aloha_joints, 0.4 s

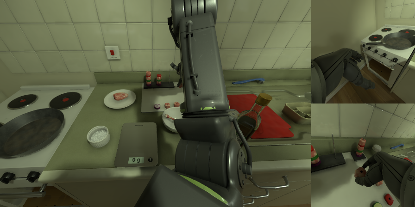R joints 148 35 122 99 -1 -5 -127, 316 -714 100, 39 -9 -92, -24 -97 0, 15, tips 13 19 104, 13 57 105, 6 37 55, -8 34 50, -18 34 45. L joints 113 89 -96 125 87 -60 59, 459 295 211, 9 -46 -88, -98 -18 0, 72, tips 13 3 104, 18 -82 105, 4 -82 105, -11 -82 102, -23 -83 89. Torso joints 748. Base. Head -58 40. Camera 97 -72 498, 41 -65 -64, -85 -53 0
[1.974, 1.555, -1.682, 2.183, 1.522, -1.042, 1.032, 0.90, 0.013, 0.003, 0.104, 0.018, -0.082, 0.105, 0.004, -0.082, 0.105, -0.011, -0.082, 0.102, -0.023, -0.083, 0.089, 2.586, 0.615, 2.131, 1.722, -0.020, -0.096, -2.209, 0.19, 0.013, 0.019, 0.104, 0.013, 0.057, 0.105, 0.006, 0.037, 0.055, -0.008, 0.034, 0.050, -0.018, 0.034, 0.045, 0.748, 0.000, 0.000, 0.000, -1.011, 0.696]

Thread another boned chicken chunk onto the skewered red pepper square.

[1.975, 1.556, -1.680, 2.184, 1.524, -1.044, 1.031, 0.90, 0.013, 0.003, 0.104, 0.018, -0.082, 0.105, 0.004, -0.083, 0.105, -0.011, -0.082, 0.102, -0.023, -0.083, 0.089, 2.426, 0.540, 2.213, 1.389, 0.066, 0.220, -2.141, 0.01, 0.014, 0.032, 0.102, 0.015, 0.045, 0.102, 0.006, 0.038, 0.053, -0.008, 0.035, 0.048, -0.018, 0.035, 0.043, 0.748, 0.000, 0.000, 0.000, -1.009, 0.697]
